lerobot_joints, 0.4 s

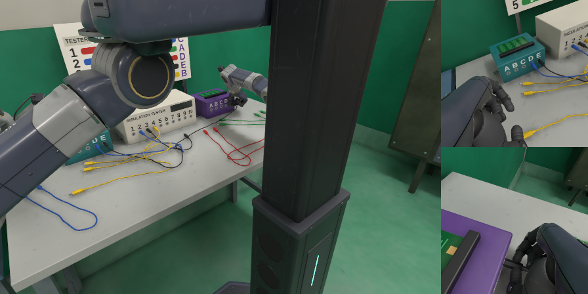R joints 35 49 -40 46 -1 -67 102, 640 -465 35, 41 11 -91, -5 -99 -14, 0, tips 14 36 105, 18 57 108, 7 45 62, -10 43 56, -22 42 50. L joints 94 67 -91 98 91 -56 0, 444 339 154, -3 -41 -91, -100 9 0, 12, tips 17 -28 106, 17 -66 108, 6 -43 74, -10 -40 66, -21 -39 60. Torso joints 662. Base. Camera -343 361 532, 69 -52 -50, -61 -79 -3
{"right_j1.pos": 35.1, "right_j2.pos": 48.9, "right_j3.pos": -39.6, "right_j4.pos": 46.3, "right_j5.pos": -1.4, "right_j6.pos": -67.3, "right_j7.pos": 101.5, "right_grip.pos": 0, "right_thumb_x.pos": 14.2, "right_thumb_y.pos": 35.9, "right_thumb_z.pos": 105.1, "right_index_x.pos": 18.5, "right_index_y.pos": 56.7, "right_index_z.pos": 107.7, "right_middle_x.pos": 6.6, "right_middle_y.pos": 45.4, "right_middle_z.pos": 62.4, "right_ring_x.pos": -10.2, "right_ring_y.pos": 43.2, "right_ring_z.pos": 56.1, "right_little_x.pos": -22.3, "right_little_y.pos": 41.6, "right_little_z.pos": 50.5, "left_j1.pos": 93.7, "left_j2.pos": 67.0, "left_j3.pos": -90.7, "left_j4.pos": 97.9, "left_j5.pos": 91.2, "left_j6.pos": -55.5, "left_j7.pos": 0.0, "left_grip.pos": 12, "left_thumb_x.pos": 17.1, "left_thumb_y.pos": -27.9, "left_thumb_z.pos": 106.3, "left_index_x.pos": 17.4, "left_index_y.pos": -65.9, "left_index_z.pos": 107.6, "left_middle_x.pos": 6.5, "left_middle_y.pos": -43.1, "left_middle_z.pos": 73.9, "left_ring_x.pos": -10.0, "left_ring_y.pos": -40.4, "left_ring_z.pos": 65.8, "left_little_x.pos": -21.5, "left_little_y.pos": -38.9, "left_little_z.pos": 59.8, "t1.pos": 662.4, "forward.pos": 0.0, "left.pos": 0.0, "turn_left.pos": 0.0}

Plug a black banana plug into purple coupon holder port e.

{"right_j1.pos": 36.8, "right_j2.pos": 47.6, "right_j3.pos": -39.9, "right_j4.pos": 49.1, "right_j5.pos": -1.1, "right_j6.pos": -66.5, "right_j7.pos": 98.5, "right_grip.pos": 0, "right_thumb_x.pos": 21.4, "right_thumb_y.pos": 56.5, "right_thumb_z.pos": 92.4, "right_index_x.pos": 23.3, "right_index_y.pos": 37.3, "right_index_z.pos": 93.6, "right_middle_x.pos": 6.7, "right_middle_y.pos": 45.4, "right_middle_z.pos": 62.5, "right_ring_x.pos": -10.4, "right_ring_y.pos": 43.2, "right_ring_z.pos": 55.5, "right_little_x.pos": -21.9, "right_little_y.pos": 41.5, "right_little_z.pos": 50.4, "left_j1.pos": 93.7, "left_j2.pos": 67.0, "left_j3.pos": -90.7, "left_j4.pos": 97.9, "left_j5.pos": 91.2, "left_j6.pos": -55.5, "left_j7.pos": 0.0, "left_grip.pos": 12, "left_thumb_x.pos": 17.1, "left_thumb_y.pos": -27.5, "left_thumb_z.pos": 106.3, "left_index_x.pos": 17.3, "left_index_y.pos": -65.7, "left_index_z.pos": 107.6, "left_middle_x.pos": 6.5, "left_middle_y.pos": -43.5, "left_middle_z.pos": 73.6, "left_ring_x.pos": -10.0, "left_ring_y.pos": -40.4, "left_ring_z.pos": 65.8, "left_little_x.pos": -21.3, "left_little_y.pos": -38.9, "left_little_z.pos": 59.9, "t1.pos": 662.5, "forward.pos": 0.3, "left.pos": -0.1, "turn_left.pos": 0.1}
